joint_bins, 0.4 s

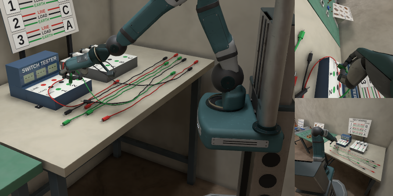R joints 2 14 121 -16 -37, 645 -28 118, 47 -38 -80, 85 45 28, 1, tips 18 35 106, 19 57 107, 7 45 63. Torso joints 477. Base. Camera 203 1272 667, 10 -90 -43, -99 -11 -1

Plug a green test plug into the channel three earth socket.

146 137 131 97 69 0 128 128 128 128 128 128 128 128 128 128 128 128 128
